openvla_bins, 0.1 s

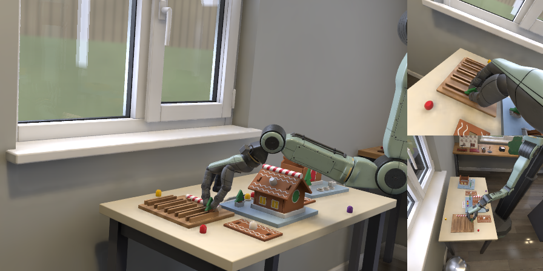R 23 196 1542, -32 95 -4, -73 -22 65, 1, tips 19 45 148, 30 65 150, 8 66 149, -13 49 75. Base. Camera 501, 8 -98 -17

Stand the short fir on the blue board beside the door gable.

128 122 127 128 128 128 1 128 128 128 128 128 128 128 128 128 128 128 128 128 128 128
